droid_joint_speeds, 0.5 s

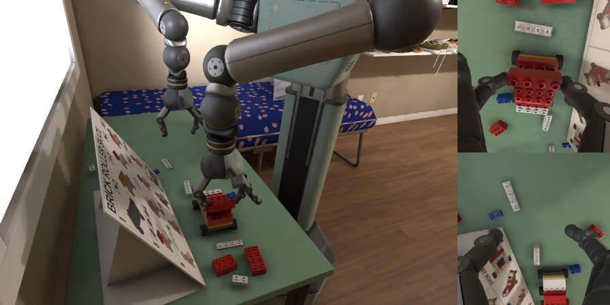R joints 110 54 -121 133 -72 -2 20, 384 -252 136, 1 -1 -100, -83 55 -1, 75, tips 0 -48 145, 23 103 129, 0 45 146, -23 99 132. L joints 98 12 -114 87 -70 11 -49, 534 53 106, -4 3 -100, 84 -55 -5, 57, tips 0 39 144, 23 -84 143, 0 -36 146, -23 -79 144. Torso joints 682. Base. Camera 928 355 530, -70 -51 -50, -62 79 5

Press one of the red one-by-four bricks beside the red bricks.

[0.00, 0.00, 0.00, 0.00, 0.00, 0.00, 0.00, 0.40, 0.000, 0.000, 0.000, 0.000, 0.000, 0.000, 0.000, 0.000, 0.000, 0.000, 0.000, 0.000, -0.02, -0.02, -0.02, -0.04, 0.02, 0.00, -0.05, 0.67, 0.000, 0.000, 0.000, 0.000, 0.000, 0.000, 0.000, 0.000, 0.000, 0.000, 0.000, 0.000, 0.000, 0.000, 0.000, 0.000]
